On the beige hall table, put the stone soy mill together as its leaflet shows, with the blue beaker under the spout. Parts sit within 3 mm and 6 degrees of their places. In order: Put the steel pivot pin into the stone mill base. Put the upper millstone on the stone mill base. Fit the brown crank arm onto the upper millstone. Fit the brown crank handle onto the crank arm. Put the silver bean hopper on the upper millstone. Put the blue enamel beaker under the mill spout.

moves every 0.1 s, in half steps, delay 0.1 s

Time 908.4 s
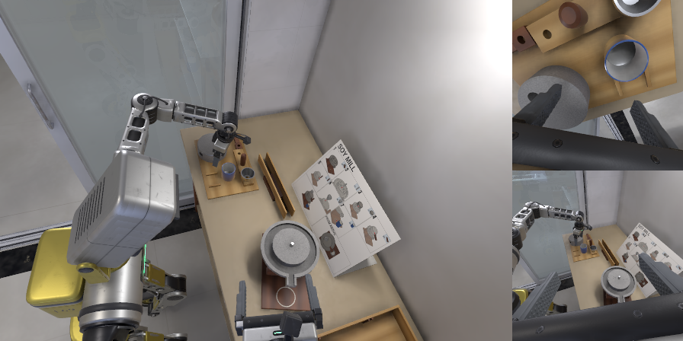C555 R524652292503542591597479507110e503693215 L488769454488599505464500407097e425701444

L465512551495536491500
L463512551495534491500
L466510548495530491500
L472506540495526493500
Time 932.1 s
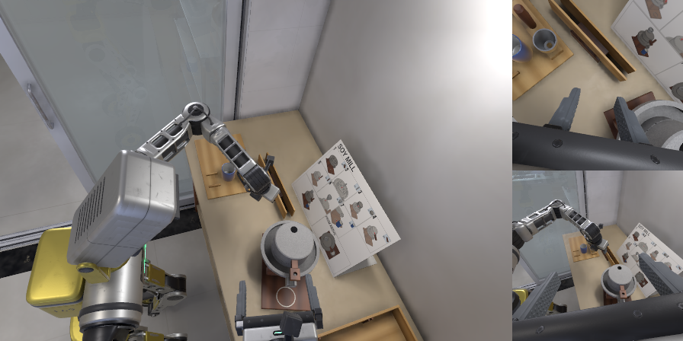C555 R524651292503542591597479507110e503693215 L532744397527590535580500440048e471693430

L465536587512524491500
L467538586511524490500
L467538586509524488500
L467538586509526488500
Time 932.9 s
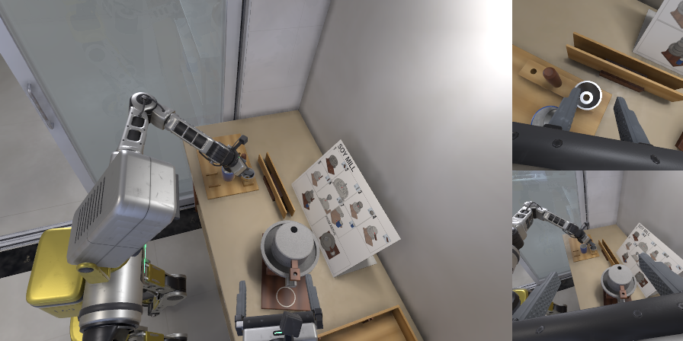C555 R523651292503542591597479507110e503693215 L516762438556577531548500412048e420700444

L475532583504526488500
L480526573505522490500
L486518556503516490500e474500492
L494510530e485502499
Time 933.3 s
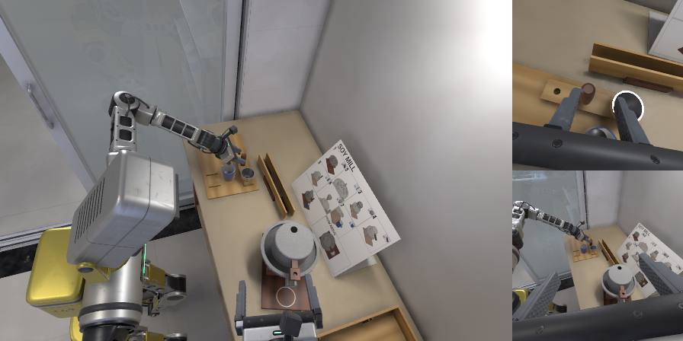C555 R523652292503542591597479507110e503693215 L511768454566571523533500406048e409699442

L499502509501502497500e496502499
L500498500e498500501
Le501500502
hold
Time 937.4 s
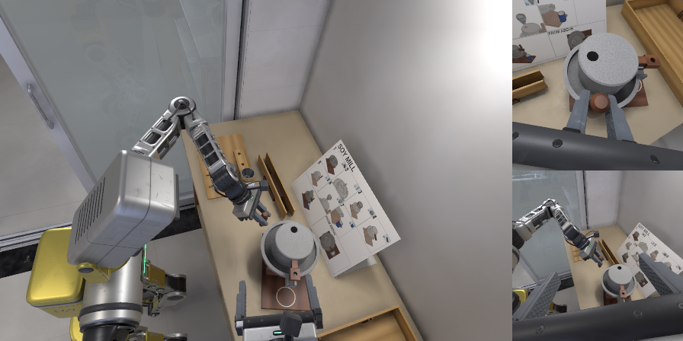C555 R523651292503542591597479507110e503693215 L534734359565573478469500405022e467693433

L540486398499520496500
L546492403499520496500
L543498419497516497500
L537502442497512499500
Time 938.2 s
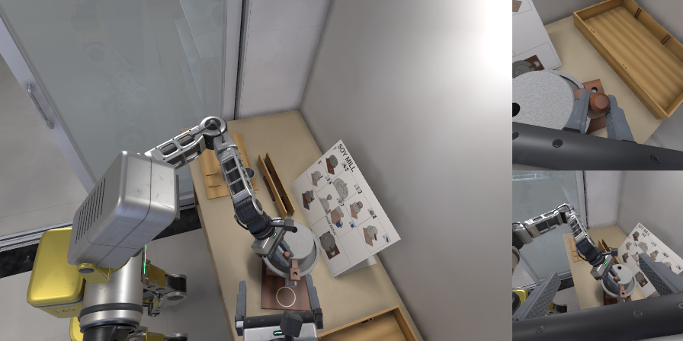C555 R523651292503542591597479507110e503693215 L548731331561571465451500413022e486693416

hold
hold
L523506487
L544512476
L551514471e526500461
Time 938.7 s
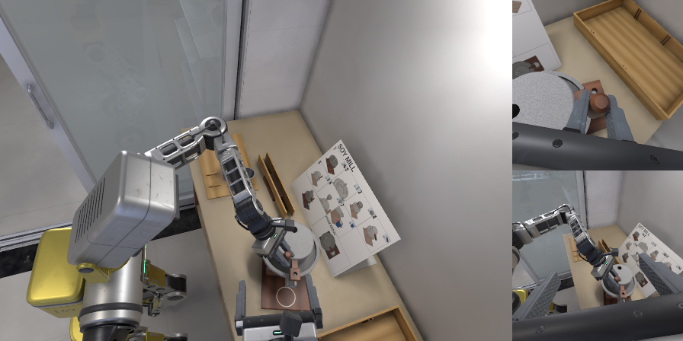C555 R523651292503542591597479507110e503693215 L551732329561571465451500413022e488694413

L544512476
L525510487
L508512497
L500514500
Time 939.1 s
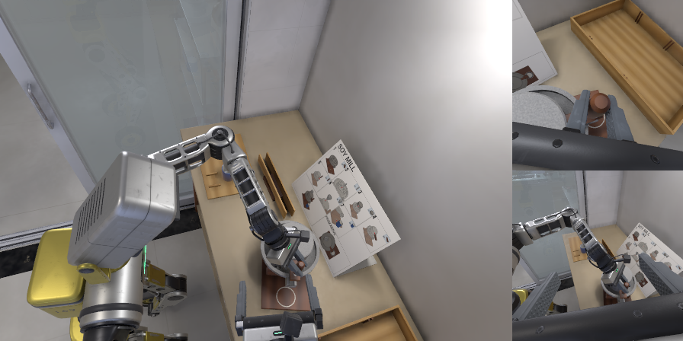C555 R524652292503542591597479507110e504693216 L559735325561571465451500413022e492694408

L500516500
L500510500
hold
hold
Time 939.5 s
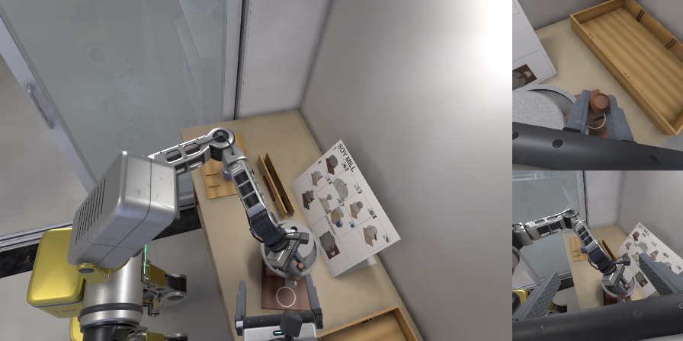C555 R523651292503542591597479507110e504693216 L559737325561571465451500413022e492696408

hold
L500508500
L500514500
L500514500
L500510500
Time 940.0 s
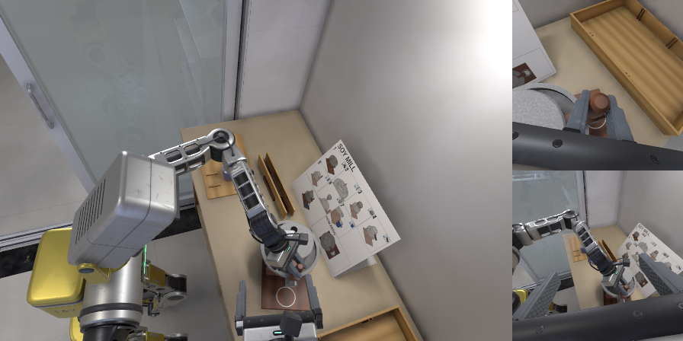C555 R524652292503542591597479507110e504693216 L559740325562571465451500413022e492697408

L500506500
hold
hold
L500502500500500500521
hold
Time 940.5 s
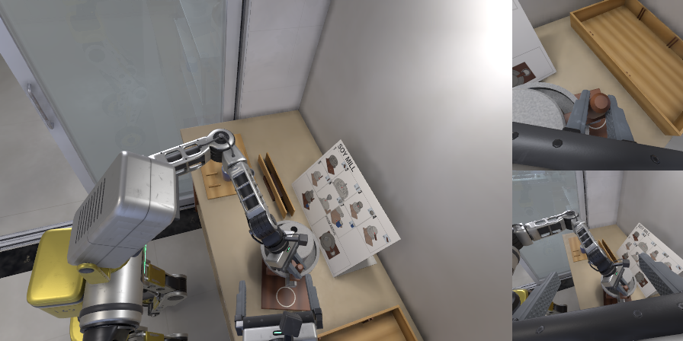C555 R523651292503542591597479507110e504693216 L559740325562571465451500413022e492698408

hold
hold
L493482505
L479454512
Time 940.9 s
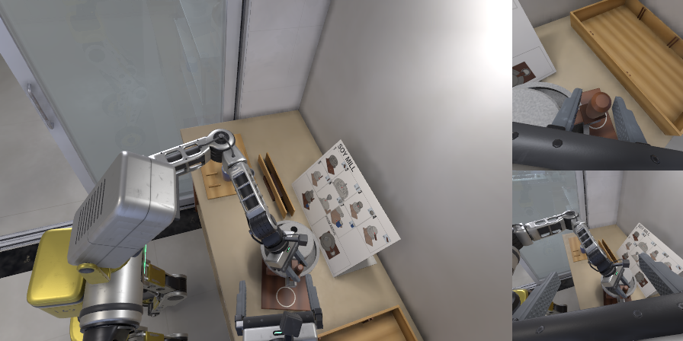C555 R524652292503542591597479507110e504693216 L559740325561571465451500413043e492698408

L466442529500496500534
L458450549500488500500
L455474569500482500500e456478556
L455498586500480500500
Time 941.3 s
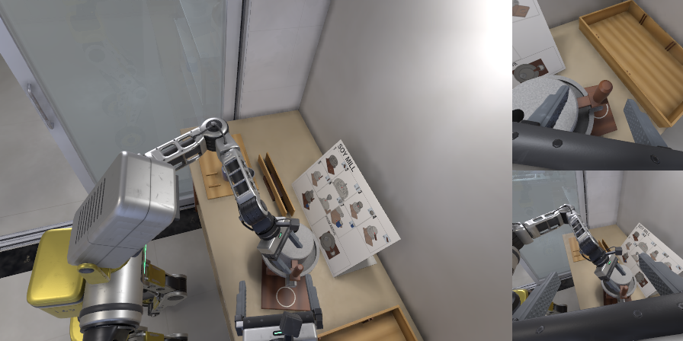C555 R524651292503542591597479507110e503693215 L549729336564571470458500409077e484691418

L455518595500480500500
L458532596500480500500
L464536596500480500500
L466540595500480500500
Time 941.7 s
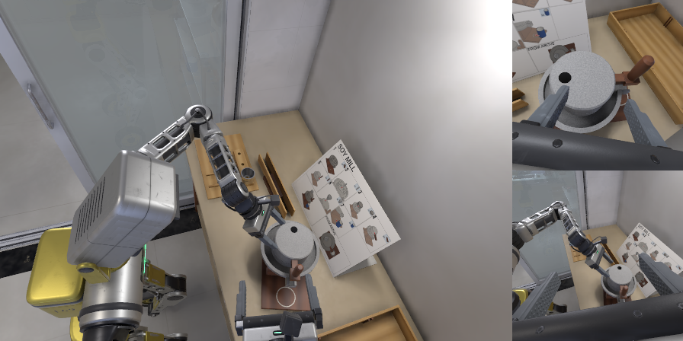C555 R524652292503542591597479507110e503693215 L540735357569570480472500404077e469696432

L468542594500480500500e421518547
L470542594501480502500e421514541
L471544596501480502500e420514531
L473546595500478500500e418514527
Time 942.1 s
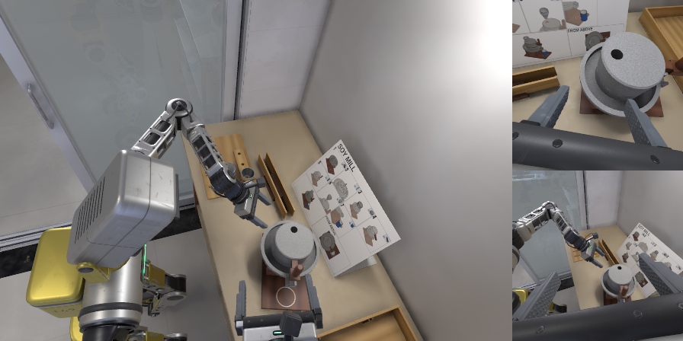C555 R523652292503542591597479507110e503693215 L533743375570570490485500401077e456699439

L477546595500478500500
L479546595501480502500
L480544597501480502500
L482544598501478502500
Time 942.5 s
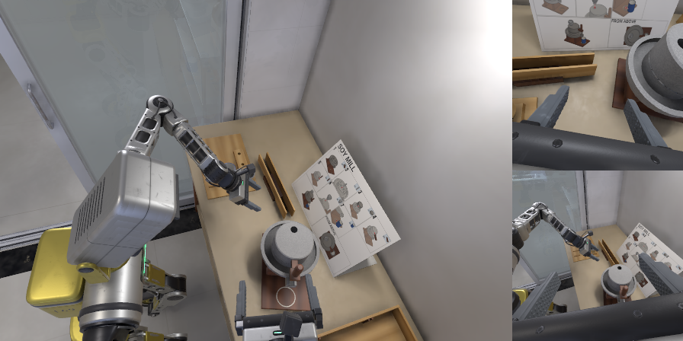C555 R524651292503542591597479507110e503693215 L527754399571571502504500400077e434702444

L483542600501478502500
L483540600500480500500
L481540600500480500500
L476538598501478502500
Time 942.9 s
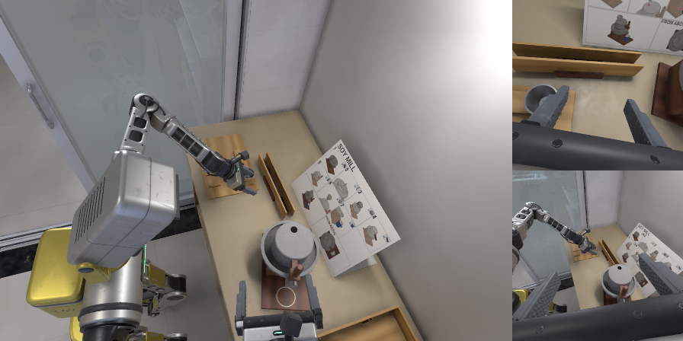C555 R523651292503542591597479507110e503693215 L522764421569571514520500402077e423701444

L474534588501480502500
L476528570501484502500
L483520547501488502500
L492508520
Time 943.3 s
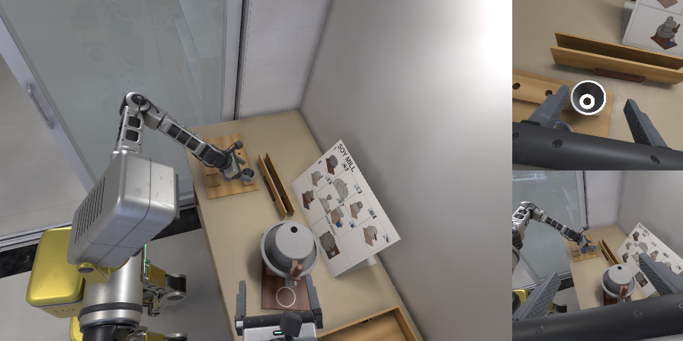C555 R523651292503542591597479507110e503693215 L517770437566572522532500405077e418700444

L497502503
hold
hold
L510520503
L518542504
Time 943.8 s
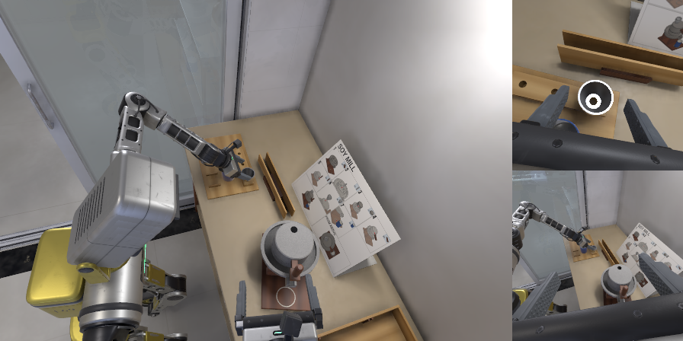C555 R523652292503542591597479507110e503693215 L517770437566572523532500405077e418700443

L521548505
L517540505
L508522504
L503506501
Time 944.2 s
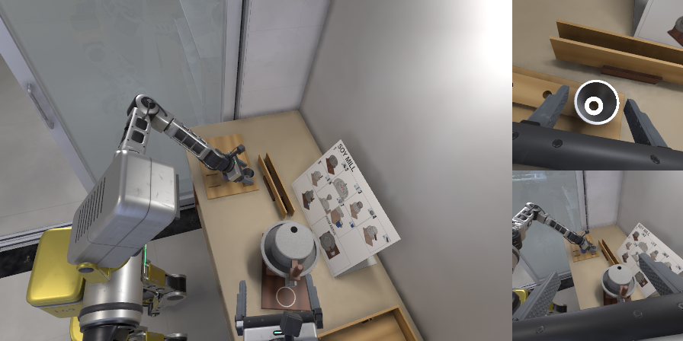C555 R524652292503542591597479507110e503693215 L521780439565572523532500405077e426703444

hold
L500500500500500500460
L500500500500500500460
L500500500500500500460
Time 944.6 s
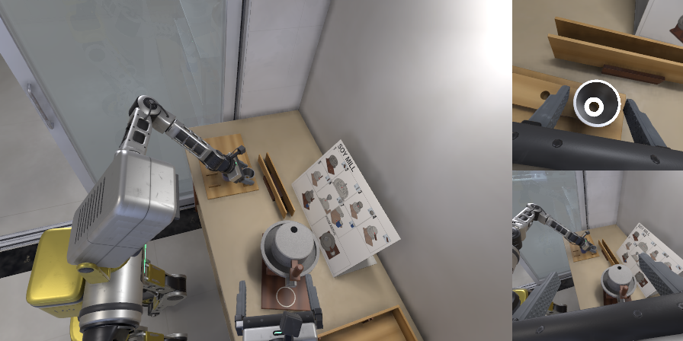C555 R523651292503542591597479507110e503693215 L521780439565572523532501405057e426704444

L500500500500500500490
L500496500500500500490
L500478500500500500490
L502460495499502498500
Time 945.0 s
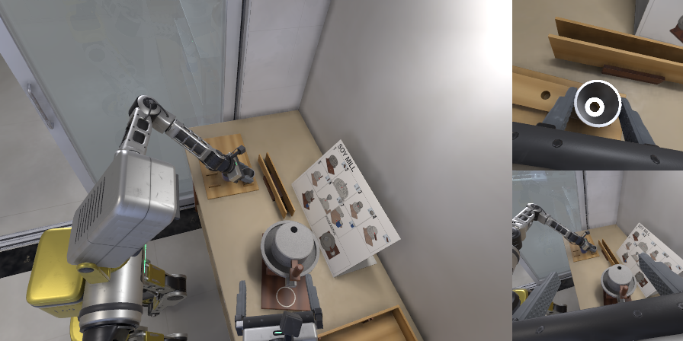C555 R524652292503542591597479507110e503693215 L521778439566572523532500405057e425703444

L509456473498508501500
L520454450498514501500
L527452433500520500500
L530448423500522500500
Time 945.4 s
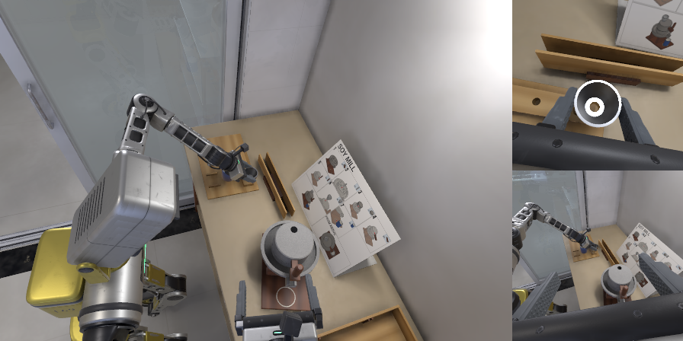C555 R524652292503542591597479507110e503693215 L525768429567572515523500403057e425702444

L528448420501522502500
Re498500501 L530446419500522500500e538492499
L531448421500522500500
L529446421500522500500
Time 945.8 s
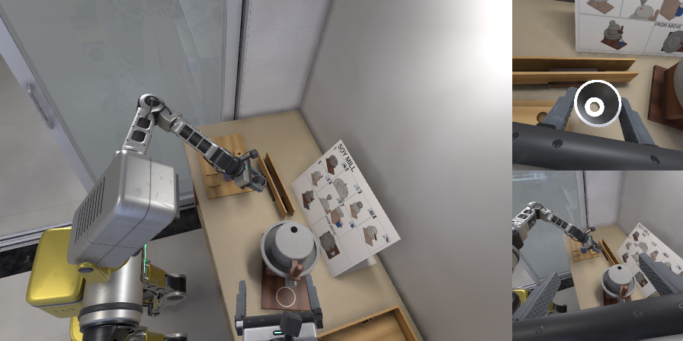C555 R523651292503542591597479507110e503693215 L532756411569572504506500400057e433701444

L527448420498522501500
L528448420500522500500
Re500502500 L528446420500522500500e555482489
L528446420499522498500
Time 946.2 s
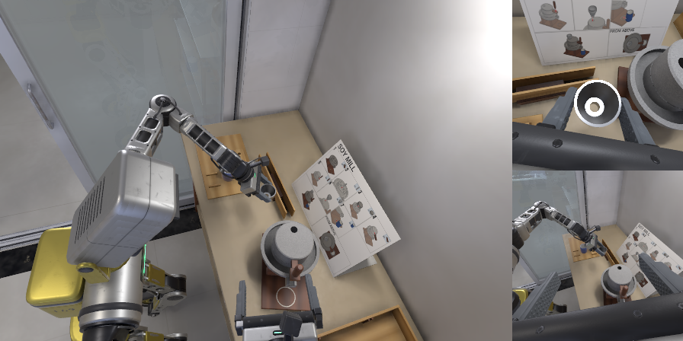C555 R524651292503542591597479507110e503693215 L539744393568573492489500401057e445699442

L527446422499522498500
L524446425499522498500
L520454438499518498500
L517466452499514498500
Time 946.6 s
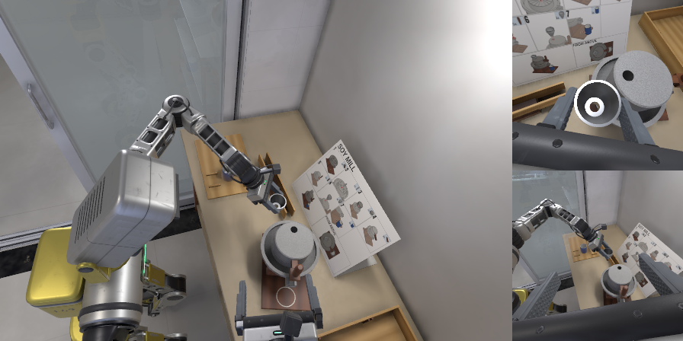C555 R524652292503542591597479507110e503693215 L544733377567572481473500404057e456695438

L509482473
hold
L500500500
hold
L501502497
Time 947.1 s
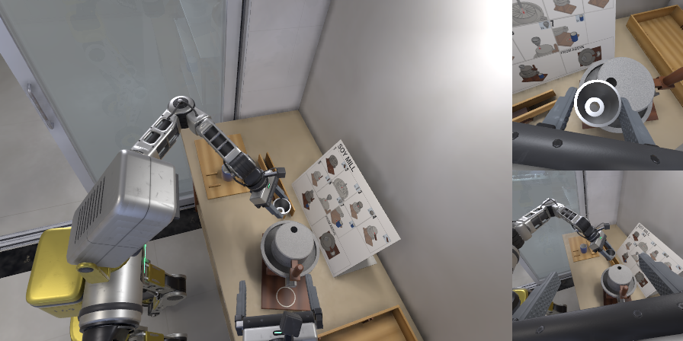C555 R523651292503542591597479507110e503693215 L545731374567572479470500405057e459694437

L516504486e521494488
L530506472501500502500e541490477
L541508462
L543510459
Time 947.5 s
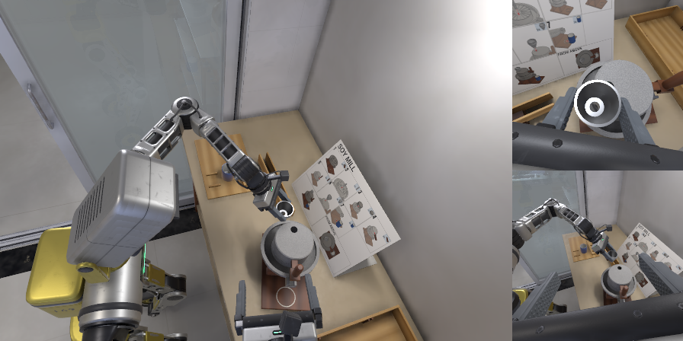C555 R523652292503542591597479507110e503693215 L550732369566572479470500405057e467693433

L540510462
L532508470
L517508483
L505510496
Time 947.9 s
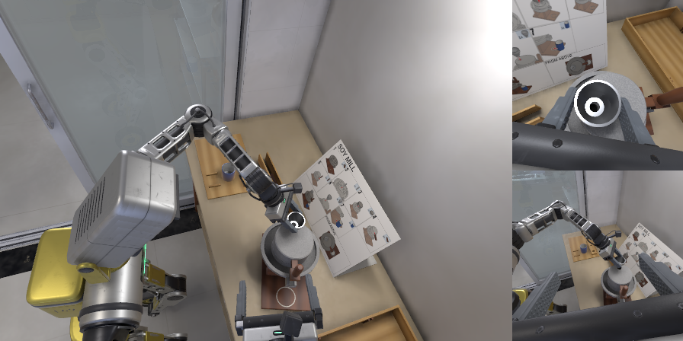C555 R524652292503542591597479507110e504693215 L558734362566572480470500405057e475694427

L500514500
L498516501
L500510500
L500504500
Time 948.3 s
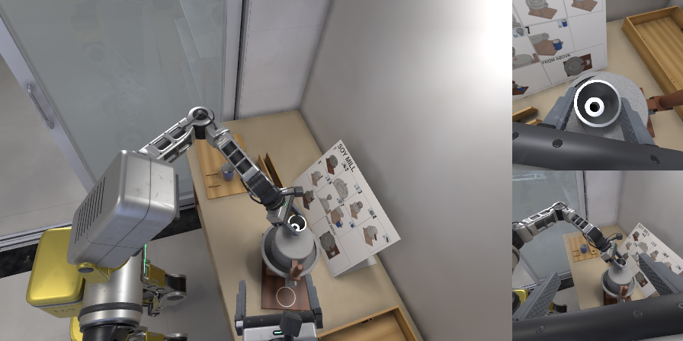C555 R524652292503542591597479507110e504693215 L558737362566572479470500405057e475695427

hold
hold
L501506502
L501512502
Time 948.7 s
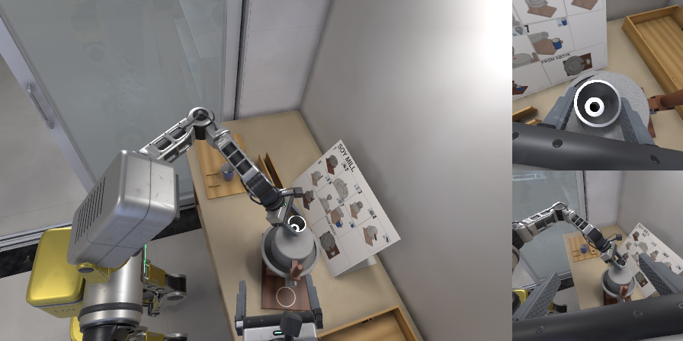C555 R524652292503542591597479507110e503693215 L558737362566572479470500405057e475695427

L501514502
L500510500
L500504500
hold
